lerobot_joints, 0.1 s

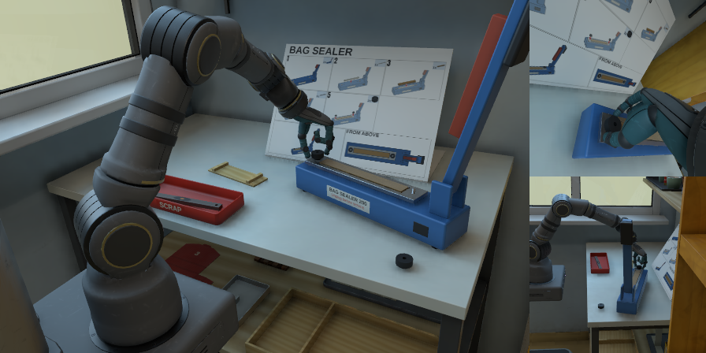R joints 29 25 37 96 -58 52 84, 558 -59 87, 0 0 -100, 68 -74 0, 19, tips 10 17 104, 14 60 105, 6 37 54. Torso joints 436. Base. Camera -280 -479 484, 75 50 -43, 53 -85 -7
{"j1.pos": 28.9, "j2.pos": 25.4, "j3.pos": 37.3, "j4.pos": 96.5, "j5.pos": -58.4, "j6.pos": 52.0, "j7.pos": 83.6, "grip.pos": 24, "thumb_x.pos": 10.0, "thumb_y.pos": 16.5, "thumb_z.pos": 104.2, "index_x.pos": 13.8, "index_y.pos": 59.9, "index_z.pos": 105.1, "middle_x.pos": 5.5, "middle_y.pos": 36.9, "middle_z.pos": 53.7, "t1.pos": 436.4, "forward.pos": 0.0, "left.pos": 0.0, "turn_left.pos": 0.0}

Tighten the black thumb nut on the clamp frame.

{"j1.pos": 39.0, "j2.pos": 22.3, "j3.pos": 42.5, "j4.pos": 101.8, "j5.pos": -53.2, "j6.pos": 37.2, "j7.pos": 61.2, "grip.pos": 28, "thumb_x.pos": 11.5, "thumb_y.pos": 14.2, "thumb_z.pos": 104.2, "index_x.pos": 13.2, "index_y.pos": 62.4, "index_z.pos": 105.0, "middle_x.pos": 5.5, "middle_y.pos": 37.4, "middle_z.pos": 58.5, "t1.pos": 436.3, "forward.pos": -0.2, "left.pos": 0.1, "turn_left.pos": 0.0}
